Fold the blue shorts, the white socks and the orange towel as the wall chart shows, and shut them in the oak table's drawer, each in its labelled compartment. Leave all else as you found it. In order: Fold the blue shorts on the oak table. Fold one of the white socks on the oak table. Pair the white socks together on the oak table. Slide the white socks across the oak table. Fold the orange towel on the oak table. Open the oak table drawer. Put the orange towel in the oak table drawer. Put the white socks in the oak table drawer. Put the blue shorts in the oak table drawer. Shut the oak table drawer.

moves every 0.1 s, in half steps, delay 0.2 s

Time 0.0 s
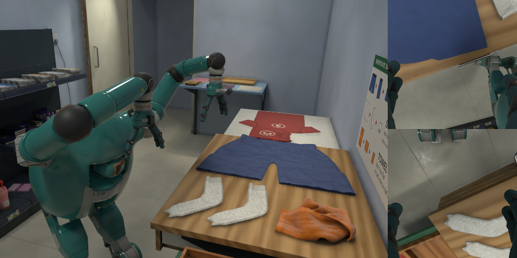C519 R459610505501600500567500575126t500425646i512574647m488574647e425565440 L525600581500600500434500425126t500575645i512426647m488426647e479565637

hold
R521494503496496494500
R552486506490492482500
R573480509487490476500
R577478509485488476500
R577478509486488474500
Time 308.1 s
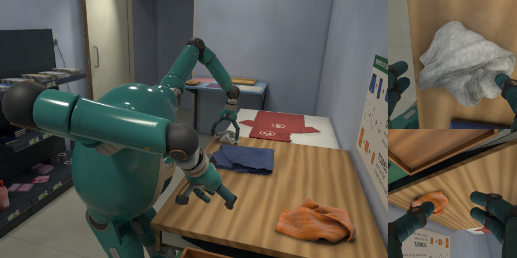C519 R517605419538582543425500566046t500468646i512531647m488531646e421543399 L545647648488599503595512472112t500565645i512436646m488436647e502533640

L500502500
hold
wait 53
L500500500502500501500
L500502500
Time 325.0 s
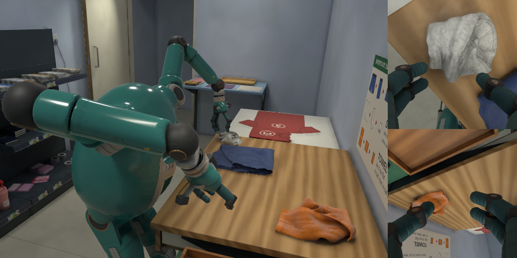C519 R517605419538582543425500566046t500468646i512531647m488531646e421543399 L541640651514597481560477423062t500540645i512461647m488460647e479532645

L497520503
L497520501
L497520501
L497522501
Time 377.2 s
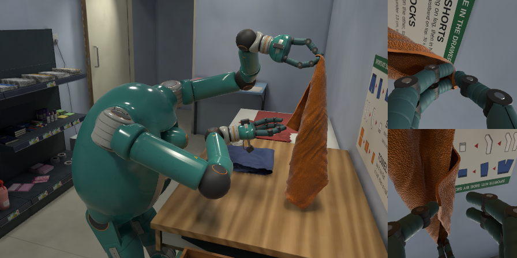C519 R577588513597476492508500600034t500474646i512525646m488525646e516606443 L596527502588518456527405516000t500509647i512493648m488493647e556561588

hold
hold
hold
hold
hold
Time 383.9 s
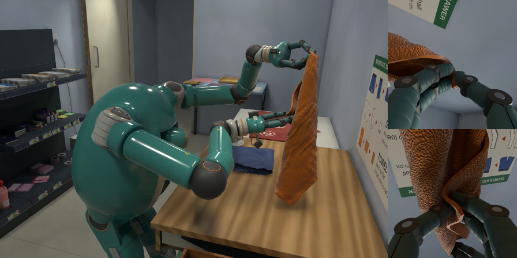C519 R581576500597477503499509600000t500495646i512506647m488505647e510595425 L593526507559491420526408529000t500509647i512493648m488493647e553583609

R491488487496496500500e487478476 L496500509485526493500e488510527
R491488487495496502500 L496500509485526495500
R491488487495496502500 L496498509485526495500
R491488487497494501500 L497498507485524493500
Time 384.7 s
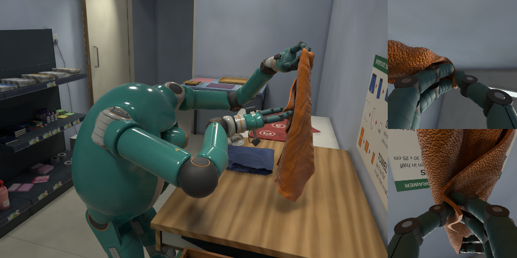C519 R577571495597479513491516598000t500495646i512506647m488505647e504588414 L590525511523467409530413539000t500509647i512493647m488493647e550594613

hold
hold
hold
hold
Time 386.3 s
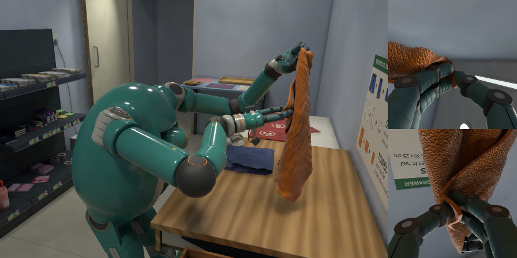C519 R576570494597479514490517598000t500495646i512506647m488505647e503587413 L590525511516463409531414540000t500509647i512493647m488493647e551600608

hold
hold
hold
hold
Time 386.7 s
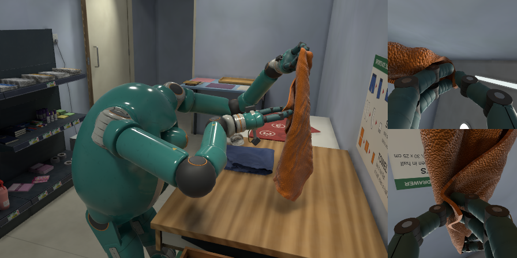C519 R576570494597479514490517598000t500495646i512506647m488505647e503587413 L590525511516463409531414540000t500509647i512493647m488493647e551600608

hold
hold
hold
hold
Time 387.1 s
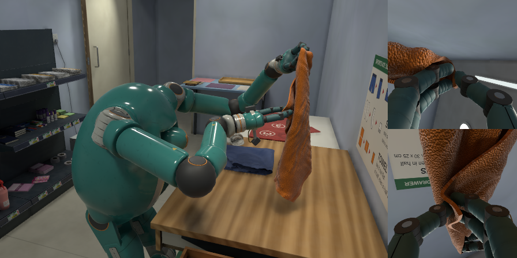C519 R576570494597479514490517598000t500495646i512506647m488505647e503587413 L590525511516463409531414540000t500509647i512493647m488493647e551600608

hold
hold
hold
hold
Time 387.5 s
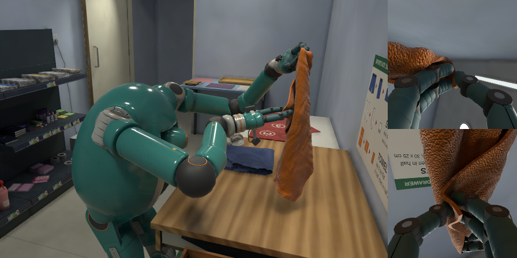C519 R576570494597479514490517598000t500495646i512506647m488505647e503587413 L590525511516463409531414540000t500509647i512493647m488493647e551600608

hold
hold
R498494495494498499500 L498500504495506511500
R494488489489498500500 L496502505491510525500
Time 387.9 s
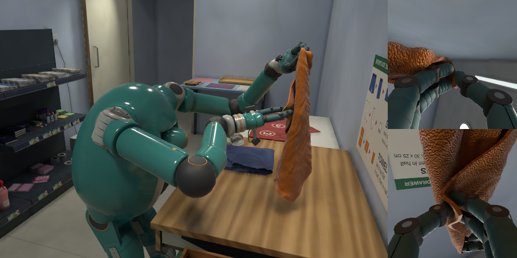C519 R576570494597479514490517598000t500495646i512506647m488505647e503587413 L590525511516463409531414540000t500509647i512493647m488493647e551600608

R493484486487498499500 L494502504490512531500
R492484488486498498500 L494502504490512531500
R493484486486500498500 L496504505490512531500
R493484486488500497500 L496504505490512531500
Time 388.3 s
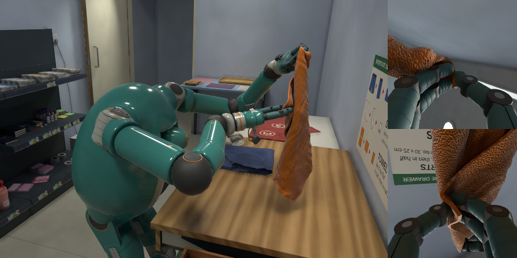C519 R575567491596479517489524596000t500495646i512506647m488505647e500584410 L589525512516460410548423543000t500509647i512493647m488493647e550600609

R493484486488498497500 L495502506490512531500
R493486486486498498500 L495502506490512531500
R492484488486498498500 L496502505490512531500
R492484488487498499500 L496502505490512531500
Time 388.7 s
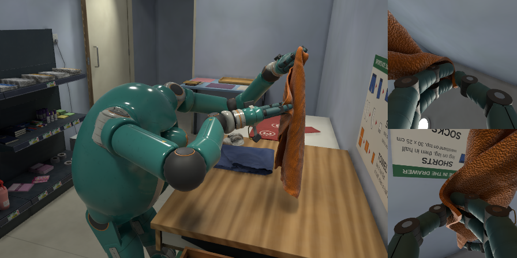C519 R574564488596479519489534593000t500495646i512506647m488505647e497579406 L588526513518457411568440543000t500509647i512494647m488493647e549600613

R493484486487500499500 L496502505489512530500
R493484486486500496500 L496504505489512530500
R493484486486498496500 L496502505490512531500
R492484488487498499500 L496502505490510531500
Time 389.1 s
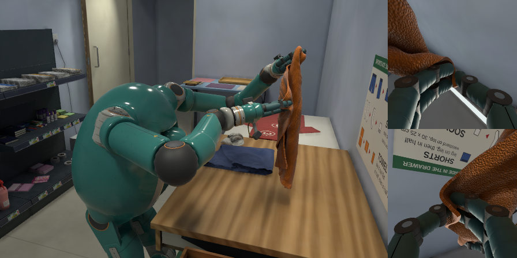C519 R572560486595480522489543589000t500495646i512506647m488505647e492574403 L587526514520454413583461540000t500509647i512494647m488493647e547599617

R493484486487500499500 L493502506490510531500
R493486486487500499500 L493502506490512531500
R493486486486498498500 L496502505490512531500
R493484486486498496500 L496502505490512531500
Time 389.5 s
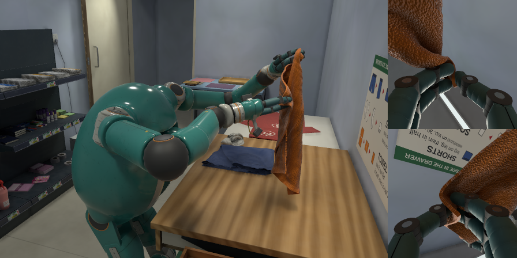C519 R571557483595480524489552585000t500495646i512505647m488505647e487569400 L586527516523453415592484535000t500509647i512494647m488493647e545594622

R493484486488498497500 L496502505490512531500
R494484489487498499500 L496502505490512531500
R493484486486500498500 L496502505489512530500
R493484486486500498500 L495502506489512530500
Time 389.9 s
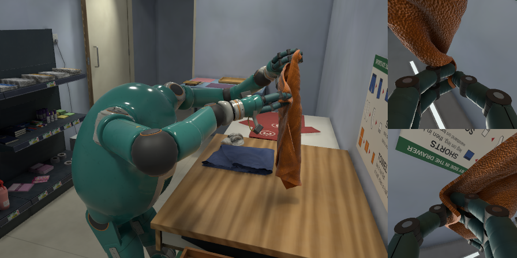C519 R569554480594481528489560579000t500495646i512505647m488505647e482565397 L585527517527452416596508526000t500507647i512495647m488496646e543590626

R493484486487498499500 L496504505490512531500
R495484487488498497500 L496502505492510527500
R497492492 L497500503494506517500
hold
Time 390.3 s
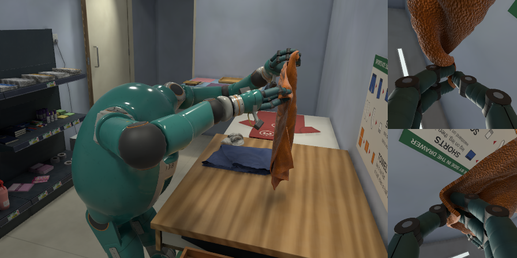C519 R568550477594483530489568573000t500495646i512505647m488505647e476561395 L584528518530451418594531516000t500507647i512495647m488497646e542588629

R500500500
hold
hold
hold
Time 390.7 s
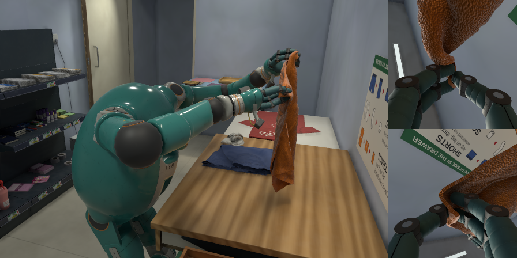C519 R568550477593482531490569571000t500495646i512505647m488505647e474560395 L584528518531452418592536514000t500507647i512495647m488497646e541586630

hold
hold
hold
hold
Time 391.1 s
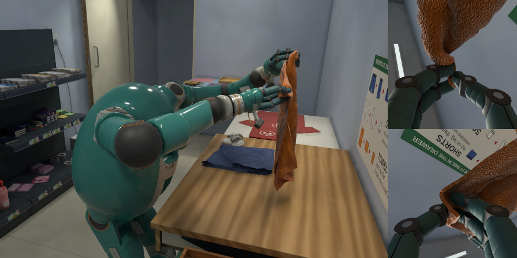C519 R567550477593482531490569571000t500495646i512505647m488505647e474560395 L584528518531452418592535514000t500507647i512495647m488497646e541586630

hold
hold
hold
hold
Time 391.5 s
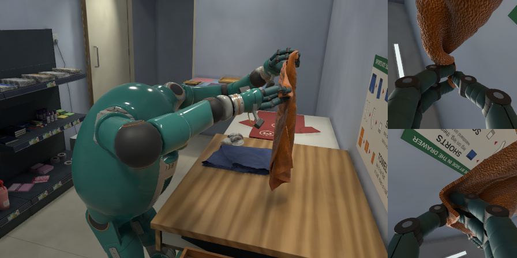C519 R567550477593482531490569571000t500495646i512505647m488505647e474560395 L584528518531452418592535514000t500507647i512495647m488497646e541586630

hold
hold
hold
hold
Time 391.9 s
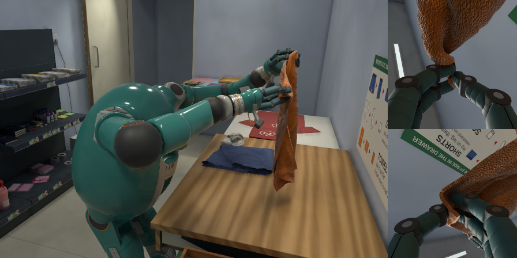C519 R567550477593482531490569571000t500495646i512505647m488505647e474560395 L584528518531452418592535514000t500507647i512495647m488497646e541586630

hold
hold
hold
hold
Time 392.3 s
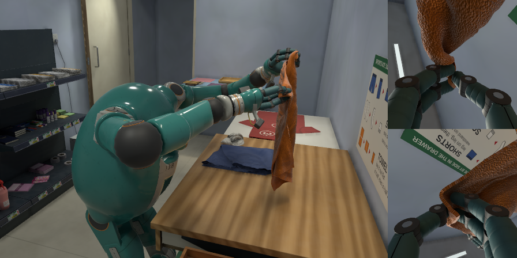C519 R567550477593482531490569571000t500495646i512505647m488505647e474560395 L584528518531452418592535514000t500507647i512495647m488497646e541586630

hold
hold
hold
hold
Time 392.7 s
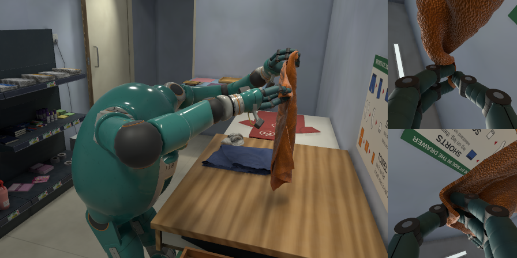C519 R567550477593482531490569571000t500495646i512505647m488505647e474560395 L584528518531452418592535514000t500507647i512495647m488497646e541586630

hold
hold
hold
hold
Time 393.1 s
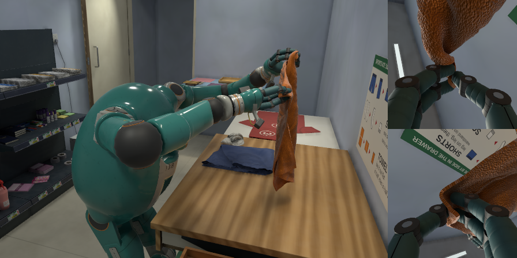C519 R567550477593482531490569571000t500495646i512505647m488505647e474560395 L584528518531452418592535514000t500507647i512495647m488497646e541586630

hold
hold
hold
hold
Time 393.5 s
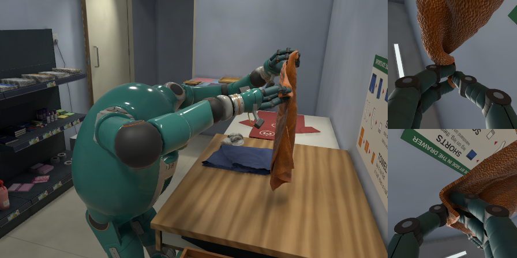C519 R567550477593482531490569571000t500495646i512505647m488505647e474560395 L584528518531452418592535514000t500507647i512495647m488497646e541586630

hold
hold
hold
hold
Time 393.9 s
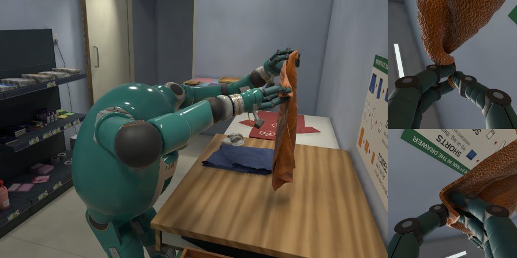C519 R567550477593482531490569571000t500495646i512505647m488505647e474560395 L584528518531452418592535514000t500507647i512495647m488497646e541586630

R497492497489500500500 L495500502501500513500
R494486495482500496500 L492502503499500526500
R492480494480498495500 L489500506497500531500
R494482493481498498500 L492506503499500532500
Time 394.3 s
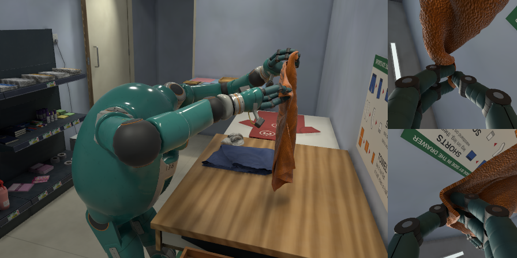C519 R567549476593483531490573568000t500495646i512505647m488505647e473559395 L584528518534454418590541514000t500507647i512495647m488497646e541584631

R495482491481500498500 L494504504499500532500
R494484493480498495500 L493502506499500532500m500516491
R492482494480498495500 L491502505499498530500
R493482492480500495500 L491502505499498530500
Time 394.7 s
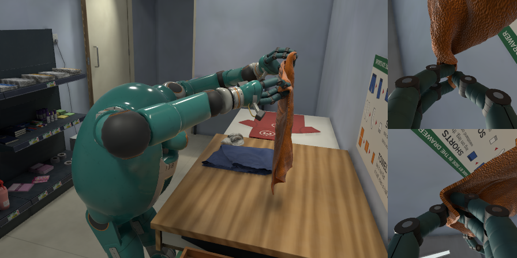C519 R566545475593486534492582557000t500495646i512505647m488505647e468555394 L582529519544461419578561512000t500507647i512495647m488497645e536571636

R494482493480500495500 L491502505499500532500
R494482493482498496500 L493502506499500532500
R494482493481498498500 L491502505498500530500
R493482492479498497500 L491502505498500530500
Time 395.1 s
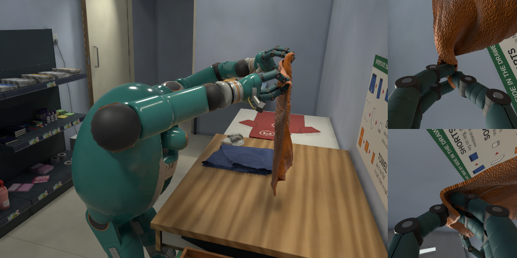C519 R564541473592488537494589544000t500495646i512505647m488505646e464551394 L580529520552471419562578512000t500507647i512495647m488497645e531561638

R493480492480498495500 L492502503499500532500
R494482495480500495500 L492502503499500532500
R494482493480500495500 L492502503499500532500
R494482493482498496500 L491502505499500530500
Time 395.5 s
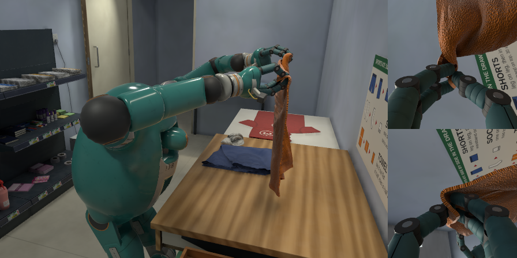C519 R563537472591491540496595531000t500495646i512505647m488505646e459548394 L579530520557482420543590511000t500506647i512495647m488497645e528555639

R494482495482498496500 L491500505498500530500
R493482492480500495500 L494500504497500531500e487478501
R493482492479500497500 L494502504499500532500
R494482495481498498500 L494502504498500528500
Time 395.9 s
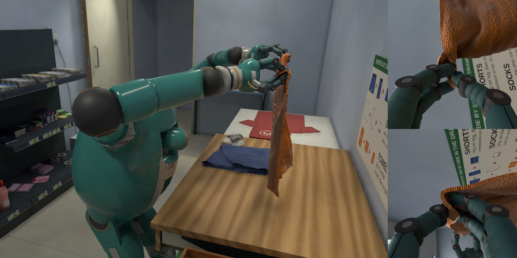C519 R562534471591494542499599517000t500495646i512505647m488505646e455544395 L577530521560494420521597509000t500506647i512495647m488497645e525551640

R497488497488498497500 L495502502499500517500
R501496498496500498500
hold
hold
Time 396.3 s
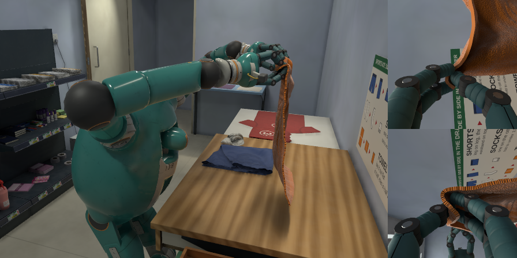C519 R561531469590497543501600506000t500495646i512505647m488505646e452541396 L576531522560503420505600508000t500506646i512495647m488497645e524548640

hold
hold
hold
R499502502
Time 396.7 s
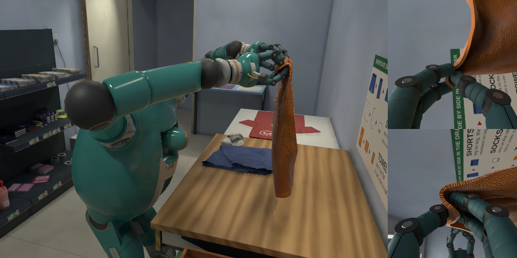C519 R561531469590497543501600506000t500495646i512505647m488505646e452541396 L576531522560503420505600508000t500506646i512495647m488497645e524548640

hold
R500500500
hold
hold
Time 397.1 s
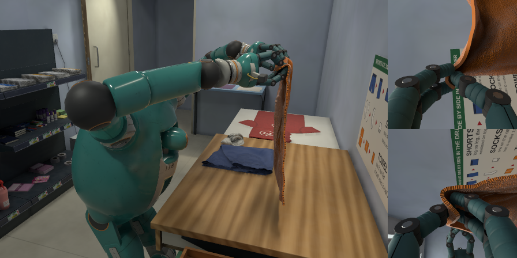C519 R561531470590497543501600506000t500495646i512505647m488505646e452541396 L576531522560503420505600508000t500506646i512495647m488497645e524548640

hold
hold
hold
hold
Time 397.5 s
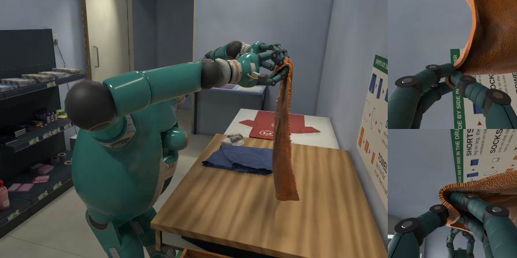C519 R561531470590497543501600506000t500495646i512505647m488505646e452541396 L576531522560503420505600508000t500506646i512495647m488497645e524548640

hold
hold
hold
hold
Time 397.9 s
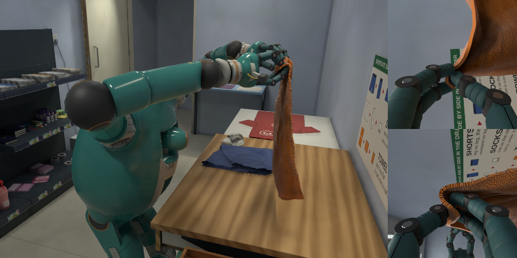C519 R561531470590497543501600506000t500495646i512505647m488505646e452541396 L576531522560503420505600508000t500506646i512495647m488497645e524548640

hold
hold
hold
hold
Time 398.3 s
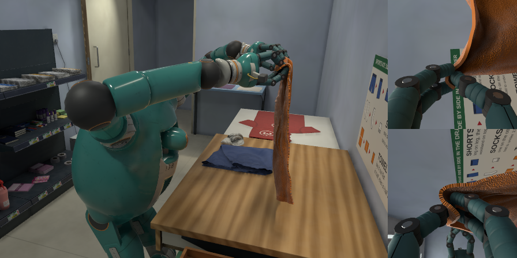C519 R561531470590497543501600506000t500495646i512505647m488505646e452541396 L576531522560503420505600508000t500506646i512495647m488497645e524548640

hold
hold
hold
hold
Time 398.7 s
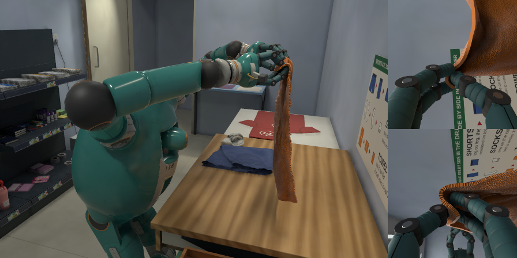C519 R561531470590497543501600506000t500495646i512505647m488505646e452541396 L576531522560503420505600508000t500506646i512495647m488497645e524548640

hold
hold
hold
hold
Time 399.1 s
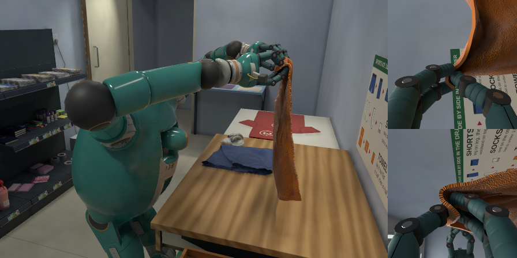C519 R561531470590497543501600506000t500495646i512505647m488505646e452541396 L576531522560503420505600508000t500506646i512495647m488497645e524548640

hold
hold
hold
hold
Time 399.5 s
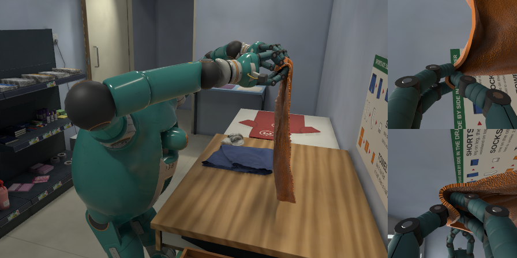C519 R561531470590497543501600506000t500495646i512505647m488505646e452541396 L576531522560503420505600508000t500506646i512495647m488497645e524548640

hold
hold
hold
hold
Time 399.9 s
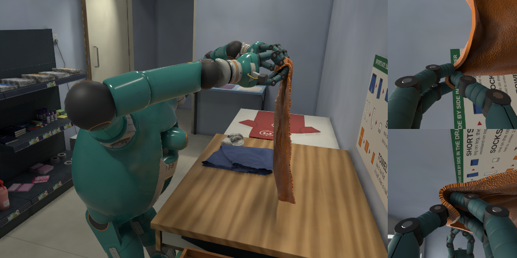C519 R561531470590497543501600506000t500495646i512505647m488505646e452541396 L576531522560503420505600508000t500506646i512495647m488497645e524548640

hold
hold
hold
hold
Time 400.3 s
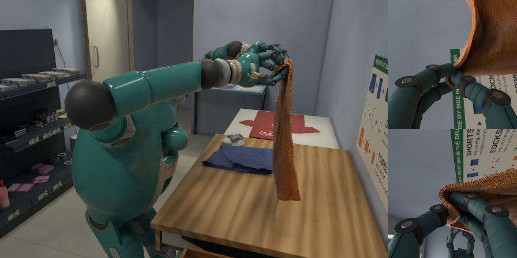C519 R561531470590497543501600506000t500495646i512505647m488505646e452541396 L576531522560503420505600508000t500506646i512495647m488497645e524548640

hold
hold
hold
hold
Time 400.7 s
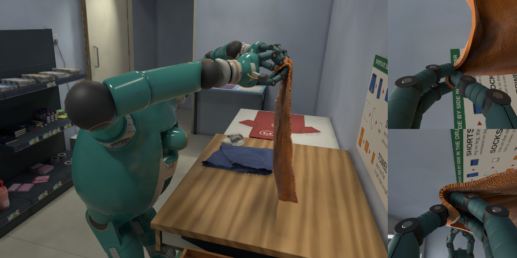C519 R561531470590497543501600506000t500495646i512505647m488505646e452541396 L576531522560503420505600508000t500506646i512495647m488497645e524548640

hold
hold
hold
hold
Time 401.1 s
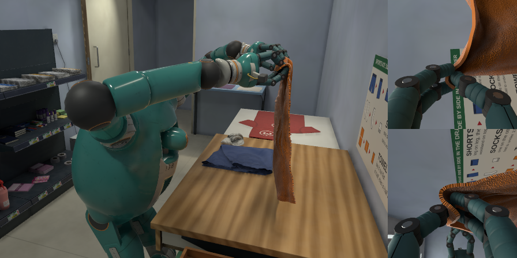C519 R561531470590497543501600506000t500495646i512505647m488505646e452541396 L576531522560503420505600508000t500506646i512495647m488497645e524548640

hold
hold
hold
hold
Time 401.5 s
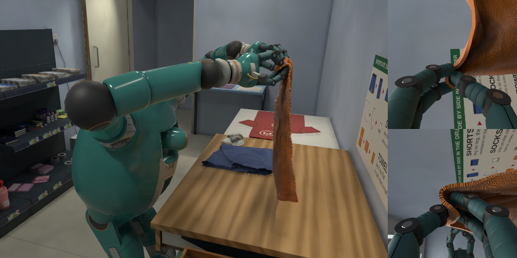C519 R561531470590497543501600506000t500495646i512505647m488505646e452541396 L576531522560503420505600508000t500506646i512495647m488497645e524548640

hold
R495498498497500503500 L498498504501502503500
R490496493493500506500 L497496507500504504500
R488494492493500506500e477482507 L493496510499506506500
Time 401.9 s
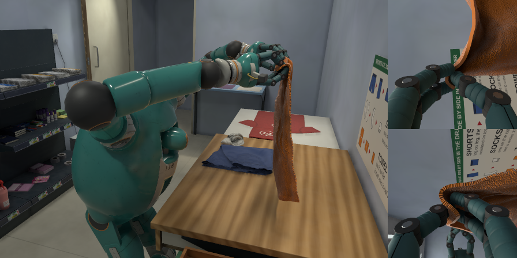C519 R561531470590497543500600506000t500495646i512505647m488505646e452541396 L576531522560504420505600508000t500506646i512495647m488497645e524548640

R487496494493500506500e477482507 L493498510502506505500
R490496493493500506500e482488505 L495496511502506505500
R490496493493500506500e486494502 L493496510500506504500
R489496491493500506500e487498501 L496498509500506504500
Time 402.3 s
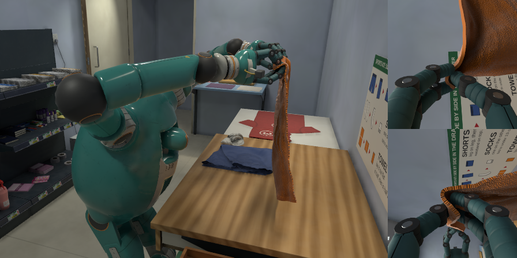C519 R558530468590503543496600501000t500495646i512505647m488505646e448538397 L574530524556507417502600509000t500506646i512495647m488497645e521548641

R488496492495500506500 L494496508500506504500
R493498497
R498500499497500501500
hold
